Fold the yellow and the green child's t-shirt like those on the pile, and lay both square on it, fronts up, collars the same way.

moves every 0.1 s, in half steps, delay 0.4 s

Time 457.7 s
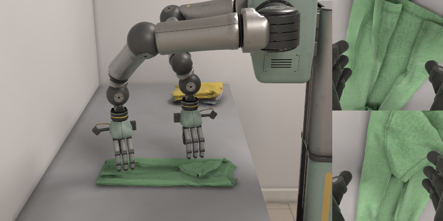C520 R515669632499600498528499404105t500437645i523561647m500559647r477560647e509562698 L459672615501600502472499596110t500565646i523438647m500437647r477438647e488559559

R444494520499470502500t500507499i500495500m500495500r500495500 L492490486501470498500t500494499i500504500m500503499r500504500
R443496515499470502500t500504500i500495500m500495500r500495500e499480502 L492490488503470499500t500494500i500506500m500504500r500506500
R442496513499470502500t500506500i500495500m500496500r500495500 L492492488503472499500t500496500m500505500
R439496509497470501500t500504500i500495500m500495500r500495500 L490492486501472498500t500499500i500506500m500505500r500504500
R441498510497472501500t500507500i500495500m500495500r500495500 L490494488500472500500t500497500i500505500m500505500r500505500
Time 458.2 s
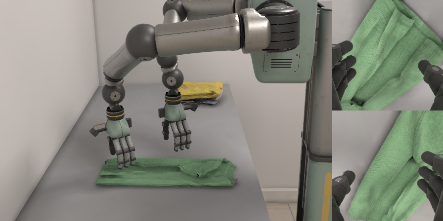C520 R500666639499600497554498416092t500443645i523554647m500552647r477552647e511556704 L456670612502600502446499584090t500554645i523444647m500446647r477444647e487560555

R441500508499472504500t500504500i500495500m500495500r500495500 L489496489500472500500t500498500i500505500m500505500
R440502506499470504500t500503500i500495500m500495500r500496500 L486496491501470498500t500495500i500505500m500505500r500505500
R442502502499470502500t500504500i500495500m500495500r500495500 L486496491503470499500t500492500i500505500m500505500r500505500
R441504499499470502500t500507500i500495500m500495500r500495500 L487500489503470499500t500492500i500505500m500505500r500505500
R441506497499472502500t500506500i500495500m500495500r500495500e485498460 L486502491500472500500t500492500i500505500m500505500r500505500
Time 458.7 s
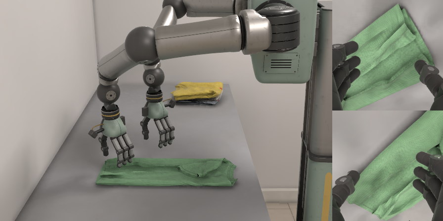C520 R484666643499600495575498434077t500450645i523547646m500545647r477545647e510553702 L453668609502600504425499566079t500550645i523452647m500453647r477452647e487561551

R441506497499472502500i500495500m500496500r500495500 L488502493500472500500t500496500i500505500m500505500r500505500
R439506497499470502500t500505500i500495500m500495500r500495500 L489502496501472498500t500496500i500505500m500505500r500505500
R445508494499472502500t500505500i500495500m500496500r500496500 L489504496501472498500t500495500i500505500m500505500r500505500
R452508493499476502500t500505500i500495500m500495500r500496500 L488504498502474501500i500505500m500505500r500505500
R458506493499478502500t500505500i500495500r500497500 L491506497502478501500t500495500i500505500m500505500r500505500
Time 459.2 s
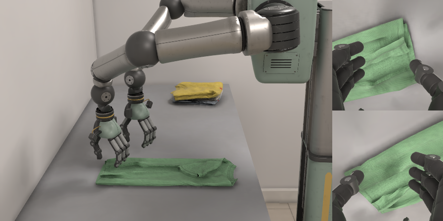C520 R467667643499600494591499458064t500456645i523540646m500538647r477538647e507552694 L449668607501600505410499543063t500541645i523459647m500460647r477459647e488563550

R464504493499482504500t500505500i500496500m500497500r500497500 L494504498501482498500t500495500i500505500m500504500r500505500
R472504494499486502500t500505500m500498500e496524471 L496502499500486500500t500498499i500501500m500501500r500501500
R482504496499490502500t500501500i500499500m500499500r500499500e499524480 L498500499500490500500t500493498i500503499m500503499r500503499
R493502497t500505499i500497499m500497499r500497499 Lt500499500i500502500m500501500r500502500
R500498500t500502500i500499500m500499500r500499500 Lt500496500i500502500m500502500r500502500
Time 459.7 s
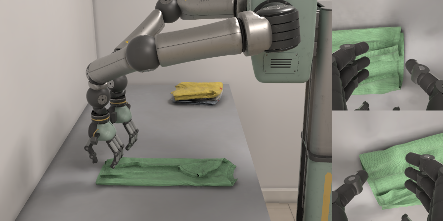C520 R452670642499600493598499481052t500463645i523533647m500532647r477533647e504555683 L445670606501600507402499520050t500535645i523466647m500467647r477466647e488566551

R504498501500500500500t500504499i500498500m500498500r500498500 Lt500501500m500500501
Rt500501500i500501500m500501500r500501500 Lt500501500
Rm500501500
R503500499i500501500m500501500r500501500 L503500499r500501500
R501504498r500499500 L503504499
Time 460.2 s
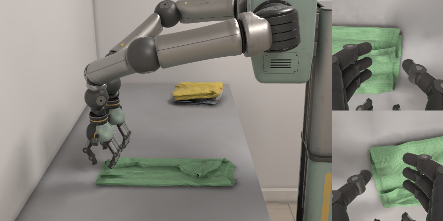C520 R449671641499600493599500487045t500467645i523530646m500530646r477530646e504558681 L444671606501600507401500514043t500530645i523469646m500470646r477469647e488567551

R501508498t500501500i500499500m500499500 L503508499500498500500m500501499
R501512498t500503500 L503512499t500497500i500502500m500503499r500502500
R501516498501500498500t500500501i500500501m500500501r500500501 L503516497t500498500m500502500
R499516497t500501500m500500501 L503518497t500497500m500502500
R498516495t500504500i500498500m500497500r500497500 L501516496499498497500t500500501m500500501
R500516496t500502500r500497500 L503516497t500499500m500501500r500501500
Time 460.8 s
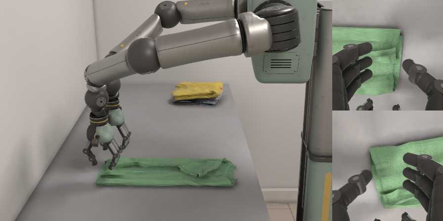C520 R448672641499600493599500487044t500468645i523530646m500530646r477530646e503559680 L444672606501600507401500513044t500531645i523470646m500470647r477470647e488568552

R501516498501502498500t500503499r500498499 L504516500t500495499i500503500m500503500r500503500
R499516497t500501500m500499500r500499500 L503518497t500499500i500502500m500502500r500502500
R500516496 L501516496500498500500t500497500m500502500
R500516496t500503500i500498500m500498500r500498500 L501516496t500501500i500501500
R500514496502500501500t500501500 L503516497t500499500i500502500r500501500
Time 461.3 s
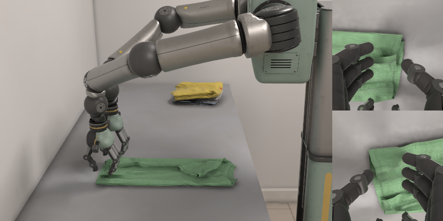C520 R447677640500600493599499487039t500471645i523529647m500528647r477528647e503564675 L444677605502600506401502512040t500529645i523471646m500472647r477472647e489571554

R501512498t500501500i500499500r500499500e504528478 L504514500498500499500
R503508499t500505498i500497499m500497499r500497499 L504508500i500501500r500501500
Rt500509498i500495499m500495499r500495499 Lr500501500
hold
R502498501 L503498499
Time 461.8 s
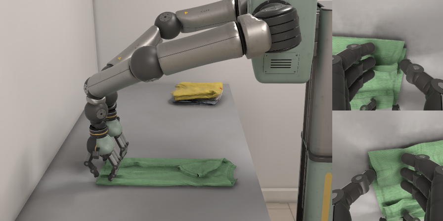C520 R446682639501600494599498486035t500473645i523527646m500526647r477526647e504569670 L444683605503600506401502511035t500527645i523474646m500474647r477474647e490574556

Rt500502500m500498500r500498500
Rt500499501
hold
Rt500498501
R506498500i500500501m500500501 L504496500
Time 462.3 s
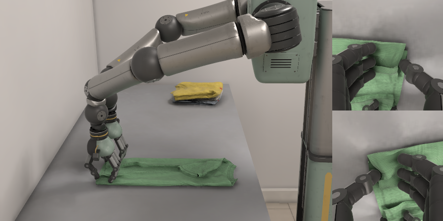C520 R446683639501600494599498486023t500481643i523523646m500521646r477522646e504570670 L444683605503600505401502511035t500526645i523475646m500474647r477475646e490575557

Rt500498501r500501501
R506496502 L504496500
hold
R504498501r500499500
hold
R504500501 L503500499
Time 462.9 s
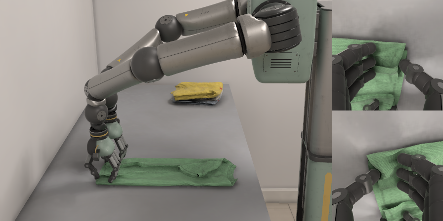C520 R446683639501600494599498486024t500479644i523523646m500520647r477521646e504570670 L444683605503600505401502511035t500526645i523475646m500474647r477475646e490575557

R504502501 L503502499
L504504500
R503502499 L504504500
R502502501 L504504500
L504502500
R504500500 L504502500
L503504499
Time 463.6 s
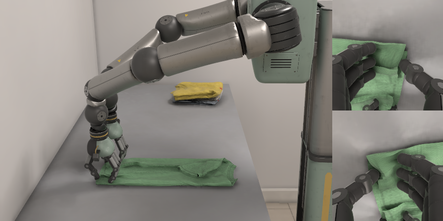C520 R446684639501600494599498486025t500478645i523522647m500520647r477521647e504570670 L444684605503600505401502511035t500526645i523475646m500474647r477475646e491575557

R504500500 L503504499
R504502501
L504504500t500501500
hold
L503502499
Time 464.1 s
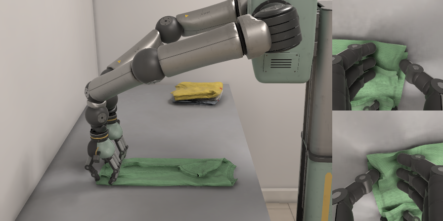C520 R446684639501600494599498486024t500478645i523522646m500520647r477521647e504571670 L444685605503600505401502511034t500526645i523475646m500475647r477475646e491576558

R502502501
hold
hold
Lt500500501i500500501
hold
hold
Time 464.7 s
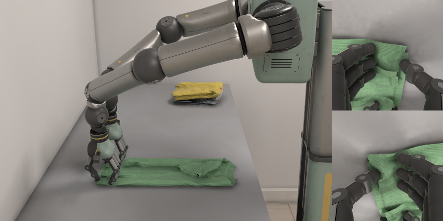C520 R446684639501600494599498486024t500478645i523522646m500520647r477521647e504571669 L445685605503600505401503511034t500527645i523475646m500475646r477475646e491576558

hold
Li500499500
hold
R504502501501500498500 Lt500501500
R504502501500500496500 L503504499501500498500
R502502501500500496500 L503504499500500496500r500499501
hold
L504502500t500499500i500502500m500502500r500501500
R506502500m500501500 Lt500496499r500502499
Ri500499500 L507504498t500491498i500505499m500504499r500505499
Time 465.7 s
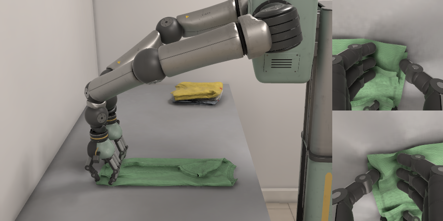C520 R446684639503600494599496486024t500478645i523522646m500520647r477521647e504572667 L444685605504600506401504511034t500526645i523475647m500475647r477475646e491576560

R508502501t500498500r500501500 L507502498t500486496i500507498m500507498r500507498
Rt500500501m500499500r500499500 L507502498t500487496i500507498m500507498r500507498
R508504501t500502500 Lt500490497i500506499m500506499r500506499
R508502501t500507498i500497499m500496499r500496499 L507500498t500493498i500505499m500505499r500505499
R509502499t500512496i500494498m500494498r500494498 Li500504500m500505500r500505500
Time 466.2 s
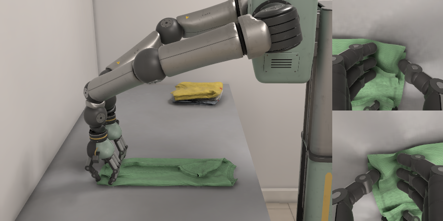C520 R446684639503600494599496486024t500478644i523522646m500520647r477521647e504572667 L445686605505600505401505511027t500521644i523478646m500477646r477477646e491576560

Rt500513496i500493498m500493498r500493498 L505502498t500496499i500504500m500505500
R506502500 L505502498r500504500
R506500500t500506498i500496499m500496499r500496499 L505502498t500496499i500504499m500505499
R506500500t500505499i500496500m500496500r500496500 L505502498t500496499r500503499
R506502502m500496500 L505502498t500495499m500505499r500503499
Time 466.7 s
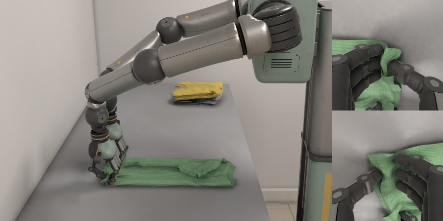C520 R447685639503600494599496486013t500485642i523518645m500516645r477516645e504572668 L446686605505600505401505511008t500510641i523485645m500484645r477485645e491576559

R506502502t500503499i500497500m500496500r500497500 L507502498i500502500
Rt500504499i500497500m500495500r500497500 L507502498i500502500r500503500
R506502500i500497500r500497500 L507502498i500502500
Rt500505499m500495499 Lt500495499i500502500m500505500r500503500
R506502500t500506498i500497499r500497499 L507504498i500502500m500505499r500503499
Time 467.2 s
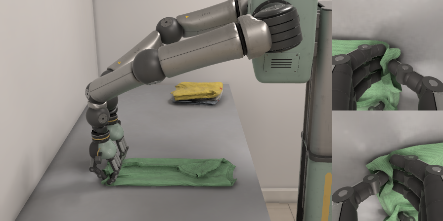C520 R448685639504600494599495486001t500493641i523512644m500512645r477511645e504571669 L447686604505600505401505511005t500509641i523489644m500486645r477488645e491576557

Rm500495498 L507504498t500494498i500502500m500506499r500503499
R506502500m500494498 L507502498i500503500r500503499
Rt500506498i500498500r500498500 Lt500493497
Lm500506498r500503499
Li500502499
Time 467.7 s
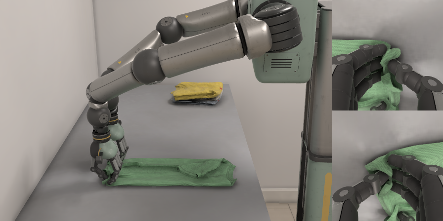C520 R449685639504600494599496486001t500493642i523509644m500511645r477507644e504571670 L447686604505600505401504511004t500509642i523490645m500487645r477490645e491576557

Rt500507498 Lr500503499
Rt500507497m500493498
Ri500498500r500498500
Rt500507497m500492498
hold
R508496501 L507496498
R511486500499500502500t500508497 L510484497501500503500
R513472500500500504500i500499499m500491497 L511472498502500507500m500507498
R518462498502500507500i500498499r500498499 L516462497502500507500
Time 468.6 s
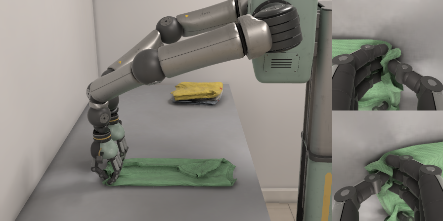C520 R449685639504600494599496486000t500493642i523506644m500511646r477505645e504571670 L448686604505600505401504511004t500509642i523492645m500487646r477491645e491576556

R524456498501500509500t500508496m500490497 L522456498500500506500
R529456498500500506500i500499500 L527454497500500506500
R530458499500500506500 L530458499502500507500
R530460499500500506500 L531460497502500507500
R533462497502500507500 L534464495502500507500
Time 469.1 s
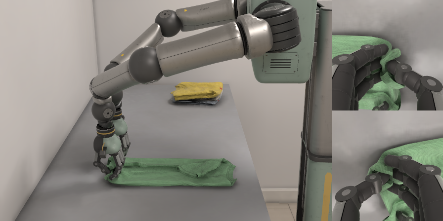C520 R452677638499600495599500486000t500494642i523504644m500512647r477503644e504564680 L451678604500600506401500511004t500508642i523492645m500486646r477491645e489572546

R536464496501500509500 L534464495501500509500
R537466497499498508500 L536464496499502508500
R539466499500500506500 L539468498500502506500
R539468498502500507500 L539470498502500507500
R540470496502500507500 L540470496502500507500
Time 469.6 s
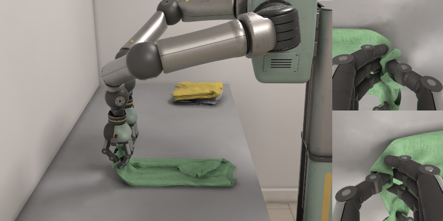C520 R460667637491600495599508486000t500494642i523504644m500512647r477503644e506556691 L459668603493599507401492511004t500508642i523492645m500486646r477491645e489566535

R542472496502500507500 L540470496500500506500
R542472496502500507500 L542472496500500506500
R539474498500500506500e505482510 L542474496502500507500
R537478497500500506500e504484508 L537478497502500507500
R530482499e502490505 L529482496500502504500
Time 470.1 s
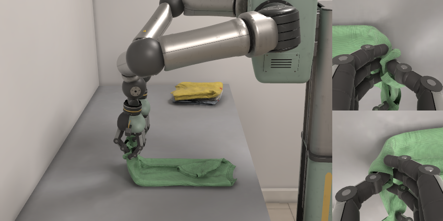C520 R471658636484599496598515487000t500494642i523504644m500512647r477503644e508550698 L469659602486599508402485512004t500508642i523492645m500486646r477491644e490563529

R522488498501498503500e501496503 L522488498499502504500
R511494498e500500500 L511494498499500502500
R506498500500500500500e499500497 Lr500502500
hold
Lt500493498
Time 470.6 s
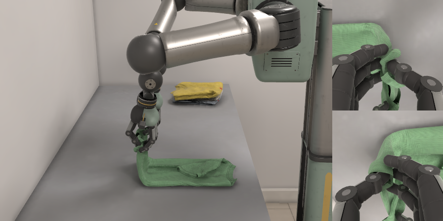C520 R479653636479598496597520487000t500494642i523504644m500512647r477503644e510546701 L478654601480598509403479513004t500508642i523492645m500486646r477491644e490560526

L504498501i500502499r500502499
Lm500508498
R500498500 Lt500493497i500503499r500503499
Lm500509497
Lt500493497m500510497r500503499
hold
Li500502500
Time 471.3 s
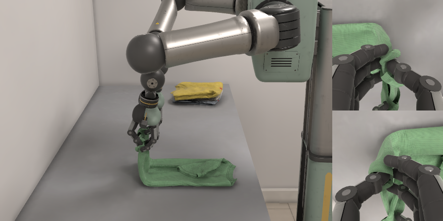C520 R479653636479598496597520487000t500494642i523504644m500512647r477503644e510546701 L478654601480598509403479512004t500507642i523492644m500485647r477492645e490560526

hold
Lt500492496r500503499 B496500500
B486500500
R504498500 Li500502499 B472500500
B459500500
B448500500
B443500500
